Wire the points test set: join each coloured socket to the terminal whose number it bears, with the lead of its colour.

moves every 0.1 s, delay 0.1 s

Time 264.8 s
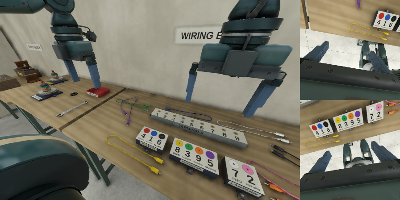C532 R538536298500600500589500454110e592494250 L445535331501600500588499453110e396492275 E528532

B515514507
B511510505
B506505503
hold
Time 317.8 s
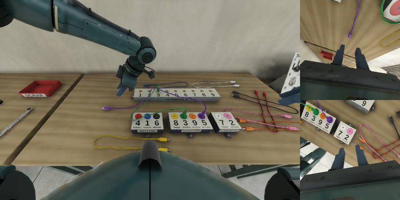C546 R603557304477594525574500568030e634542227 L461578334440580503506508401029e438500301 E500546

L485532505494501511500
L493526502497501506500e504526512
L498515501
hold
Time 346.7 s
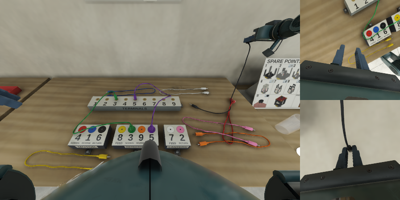C546 R629542400500549587400500499014e619522278 L396558303523594526575500434029e365545227 E500546

hold
hold
hold
R496486495502496500500
R493472489504492501500
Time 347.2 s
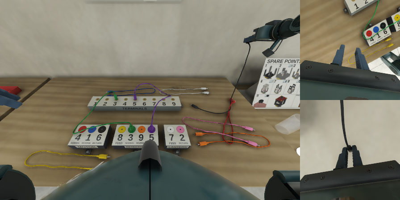C546 R628540399498548587400500497014e620522277 L396558302523594526575500434029e365545227 E500546

R491464486505490501500
R491465487505489501500
R490466488505489501500
R492465487505490501500e502494493
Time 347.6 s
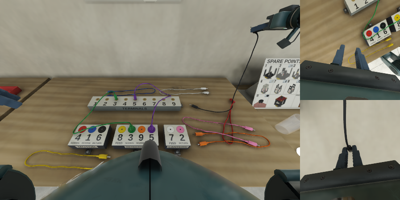C546 R625527395485543589401499484014e622522274 L396558303523594526575500434029e365545227 E500546

R491465487505490501500
R491465487505490501500
R491466487505490501500
R491465486505489501500
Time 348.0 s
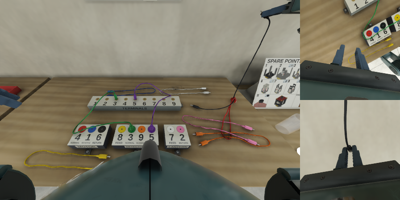C546 R621512389472536589405499470014e622519271 L396558302523594526575500434029e365545227 E500546

R490465486505489501500
R491468488505490501500
R495480493
R498493497
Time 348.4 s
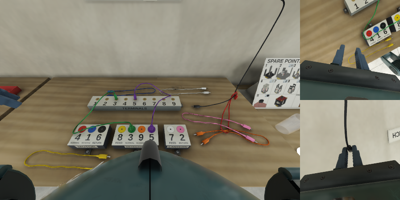C546 R617498384458530586410500456014e621517272 L396558303523594526575500434029e365545227 E500546

hold
hold
hold
hold
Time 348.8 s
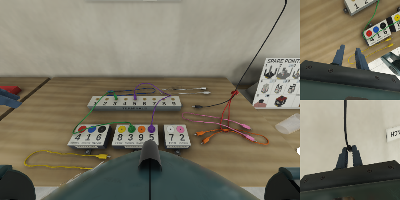C546 R617498384458529586410500456014e621517272 L396558303523594526575500434029e365545227 E500546

hold
hold
hold
hold
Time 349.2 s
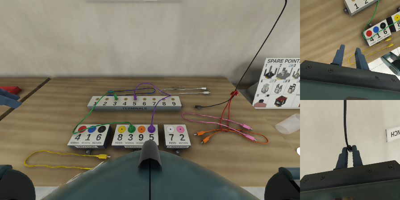C546 R617498384458530586410500456014e621517272 L396558303523594526575500434029e365545227 E500546

hold
R500522505496500498500
R500545509492501497500e502507501
R501557512490502496500e502509501
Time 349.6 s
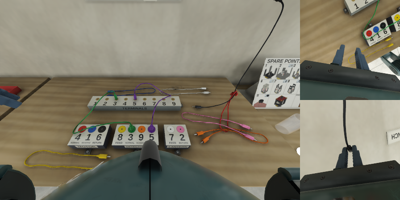C546 R617507385460535584410500457014e621518272 L396558303523594526575500434029e365545227 E500546

R501555511490503496500
R501555510489503496500
R500555510489502495500
R501555511489502495500
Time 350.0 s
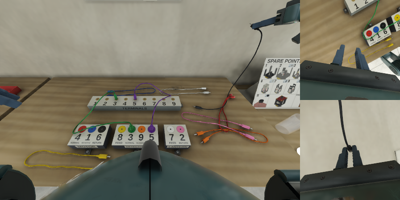C546 R617530390465550579408499460014e621523275 L396558303523594526575500434029e365545227 E500546

R501555511490502496500
R500554511490503496500e492507514
R501554510490503495500e490506515
R500553510490502495500
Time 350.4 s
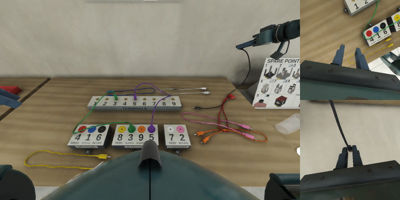C546 R618554394472563572407500463014e618526281 L396558303523594526575500434029e365545227 E500546

R501554509490502496500
R500550506
R500546503498501499500
R501543500
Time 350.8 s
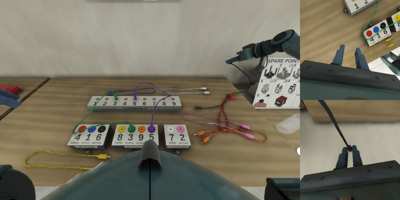C546 R618575396475571566406500465014e614533287 L396557303523594526575500434029e365545227 E500546

R501543500
R501543500
R500542501e494516505
R500537501e493515506
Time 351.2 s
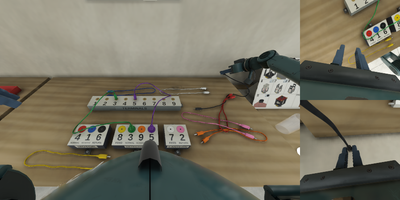C546 R618593396475570566406500465014e613542288 L396558303523594526575500434029e365545227 E500546

R500530500
R500518499
R500505500
hold
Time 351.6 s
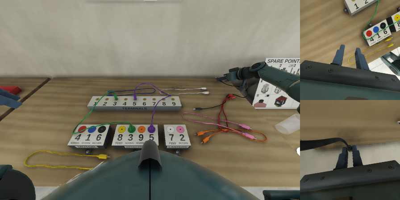C546 R618601396475570567406500465014e611546289 L396558303523594526575500434029e365545227 E500546

hold
R487502501499498500500
R475504502499496500500
R469505503500495499500
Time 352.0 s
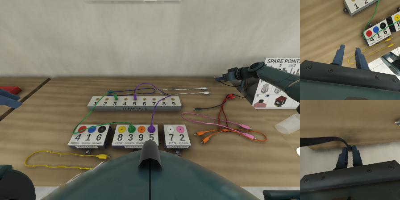C546 R613602397473571565407500463014e611546289 L396558303523594526575500434029e365545227 E500546

R473506502500495500500
R483509501500496500500
R493512501
R499511501
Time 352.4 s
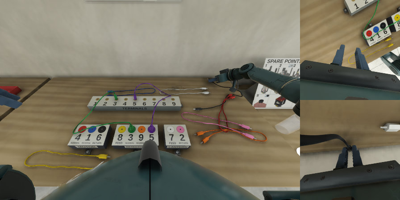C546 R605606397470571564409500458014e610548290 L396558303523594526575500434029e365545227 E500546

R500509500
R501506500
hold
hold
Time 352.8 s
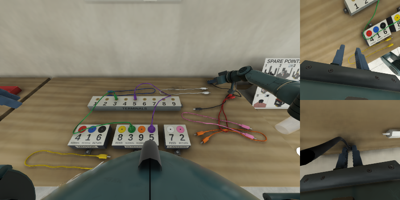C546 R605608398470571564409500458014e609549291 L396558303523594526575500434029e365545227 E500546

hold
R500501500
R500500500500500500516
hold
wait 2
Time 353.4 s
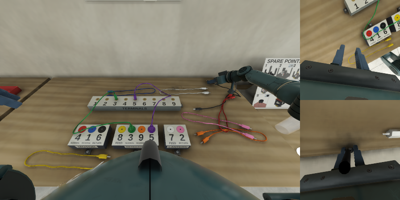C546 R605608397470571564409500458028e609549291 L396558303523594526575500434029e365545227 E500546

hold
hold
hold
hold
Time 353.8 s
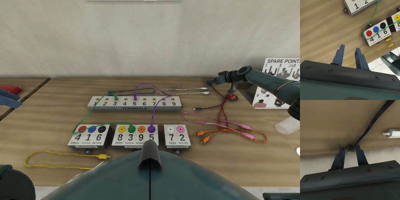C546 R605608397470571564409500458030e609549291 L396558303523594526575500434029e365545227 E500546

R502490495
R504479488
R508466479500499500500
R509461471499497500500e528473469
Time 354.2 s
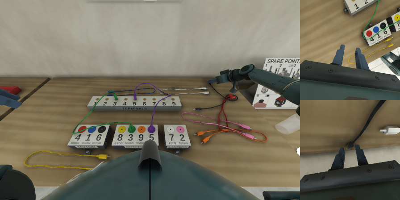C546 R606602394470571564409500458030e616544285 L396558303523594526575500434029e365545227 E500546

R510459465500495500500
R510463460500495500500
R510467456500495500500
R510472454499495500500
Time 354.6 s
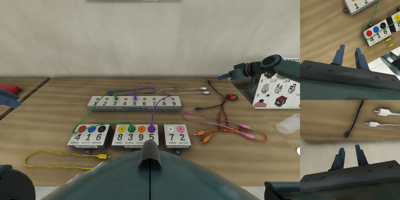C546 R611585379467571562412501453030e627535268 L396557303523594526575500434029e365545227 E500546

R509477451500495501500
R509484448500495501500
R508494446500494500500
R507503448500495500500
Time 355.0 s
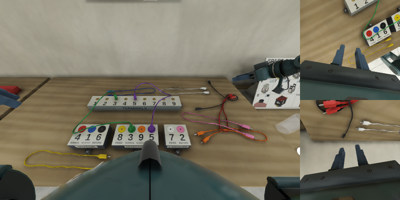C546 R614577361463571560415500448030e632536253 L396557303523594526575500434029e365545227 E500546

R505512461500496500500
R503517477
R501514491
hold
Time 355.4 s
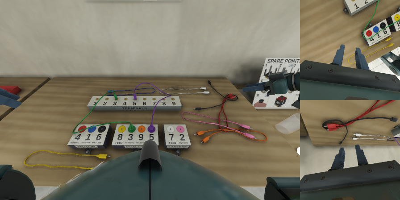C546 R617581345460571559418501443030e635539237 L396557303523594526575500434029e365545227 E500546

hold
hold
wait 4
R501500502499497497521
R501500504499494494500
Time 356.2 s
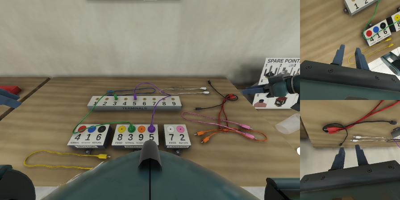C546 R617582344460571558418500443030e635539238 L396557303523594526575500434029e365545227 E500546

R502501506499491490500
R503503506499489487500
R503505507499488486500
R502506507499487486500
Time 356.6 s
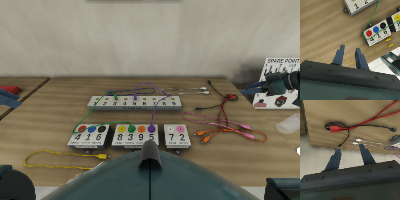C546 R618583347464578551428511432051e634538244 L396557303523594526575500434029e365545227 E500546

R502506506498487487500
R502506505498486487500e496494518
R503506505497486487500e495491518
R502507506497486488500e496494518
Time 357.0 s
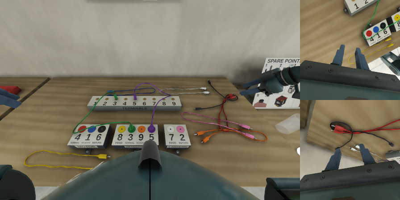C546 R619586349469584544443521420051e633537249 L396558303523594526575500434029e365545227 E500546

R502507506497486488500e495496518
R502508505497485488500
R503507505497485489500
R502507504496485490500
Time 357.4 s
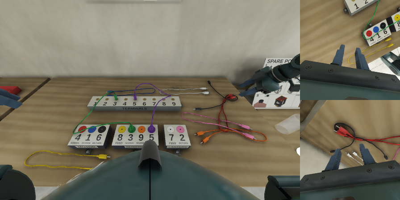C546 R620589351477592533469525408051e631534259 L396558303523594526575500434029e365545227 E500546

R502507505496485490500
R502507505496484490500
R502507505495484491500
R502507505495484491500
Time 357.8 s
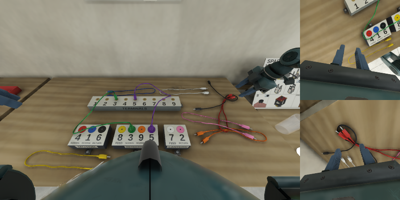C546 R621592353484596523494522403051e627534267 L396558303523594526575500434029e365545227 E500546

R502507505495484491500
R503507505495484492500
R503507505494484493500
R503507506494484493500
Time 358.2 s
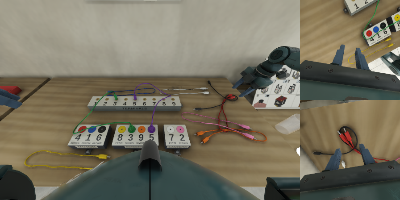C546 R622595355491599512520514403051e623533275 L396558303523594526575500434029e365545227 E500546

R502506506494483493500
R503505506494484494500e485497520
R504505509495488496500
R505504511497493497500
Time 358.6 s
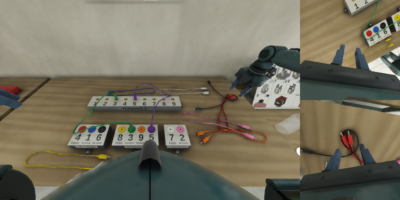C546 R623597358498600501543502410051e617533284 L396558303523594526575500434029e365545227 E500546

R503503507
hold
hold
R500500500500500500500
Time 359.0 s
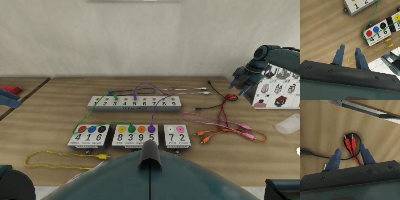C546 R624598360500600500546500411051e614534286 L396558303523594526575500434029e365545227 E500546

hold
R500505500500500500490
R501513499
R501518499
R501518500
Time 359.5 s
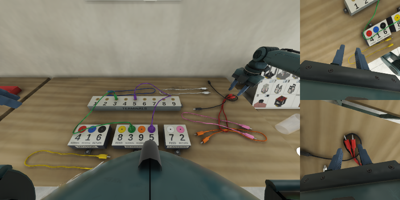C546 R624600360500600499546500411041e614535287 L396558303523594526575500434029e365545227 E500546

R500516500
R499512501
R499508500
R500503500
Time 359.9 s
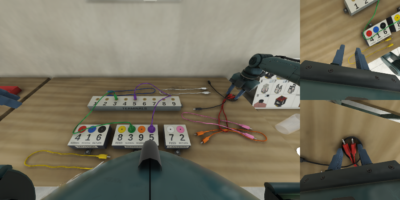C546 R624608360500600500546500411041e614538287 L396558303523594526575500434029e365545227 E500546

hold
R500500500500500500484
hold
hold
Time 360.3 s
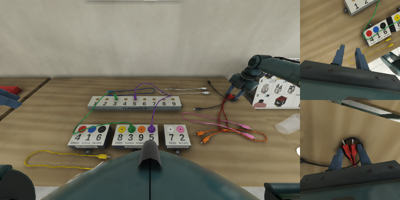C546 R624608360500600500546500411030e614538287 L396558303523594526575500434029e365545227 E500546

hold
hold
hold
hold
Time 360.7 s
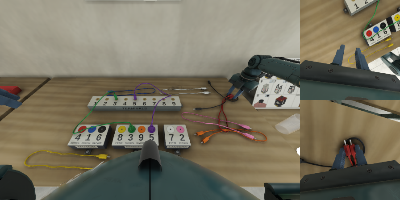C546 R624608360500600500546500411027e614538287 L396558303523594526575500434029e365545227 E500546

hold
hold
R500500500
R500495500
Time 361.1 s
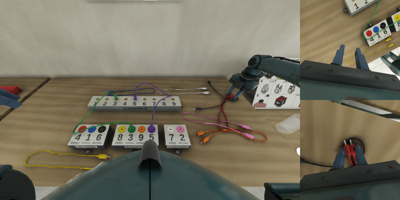C546 R624608360500600500546500411027e614538287 L396558303523594526575500434029e365545227 E500546

R500490500
R496490504
R492494509
R486497516
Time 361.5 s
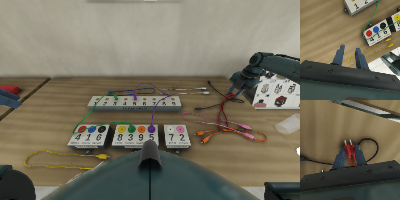C546 R624605361500600499546500411026e614537287 L396558303523594526575500434029e365545227 E500546

R483499520
R481501522
R483503520
R489502512
